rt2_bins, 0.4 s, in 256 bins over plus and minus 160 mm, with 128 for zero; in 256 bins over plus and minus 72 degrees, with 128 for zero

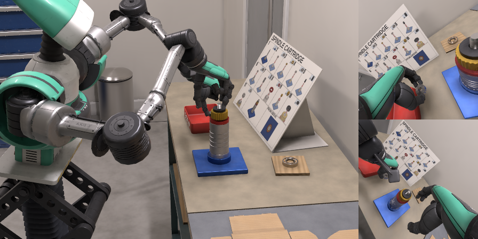R 492 26 234, -1 -1 -100, 80 60 -1, 66, tips 15 6 124, 24 87 126, 6 87 125, -10 40 66, -21 39 59. L 484 225 114, 0 1 -100, -92 -38 0, 24, tips 14 -27 124, 24 -66 125, 7 -66 125, -10 -43 56, -22 -41 51. Camera 600 -1528 875, -12 91 -41, 99 12 -2

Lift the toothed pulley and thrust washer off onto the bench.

0 140 167 127 128 128 141 79 128 128 128 128 128 128 128 128 128 128 128 128 128 128 128 128 128 84 128 128 83 232 128 128 128 128 128 128 128 128 128 128 128 128 128 128 128
